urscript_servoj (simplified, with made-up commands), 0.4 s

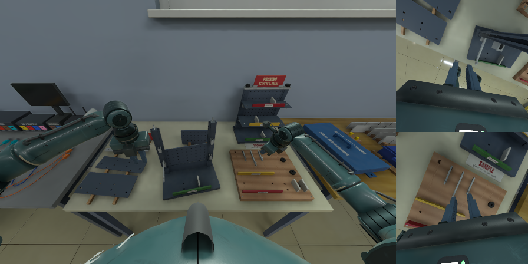R joints 31 42 -30 89 42 -77 -18, 550 -337 127, 38 0 -92, 58 -77 24, 24. L joints 61 51 -64 113 75 -99 68, 419 219 224, 0 -1 -100, 20 -98 1, 20. Torso joints 495. Base. Head 0 42. Camera 113 0 642, 74 0 -67, 0 -100 0
right: servoj([0.5403, 0.7368, -0.5246, 1.5514, 0.7246, -1.3477, -0.3079])
right: rq_move(199)
left: servoj([1.0676, 0.8851, -1.1158, 1.9668, 1.3018, -1.7290, 1.1862])
left: rq_move(209)
set_torso([0.495])
set_base([0.000, 0.000, 0.0000])
set_head([-0.0010, 0.7325])

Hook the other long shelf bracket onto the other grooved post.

right: servoj([0.5386, 0.5772, -0.4488, 1.3889, 0.5741, -1.2325, 0.0537])
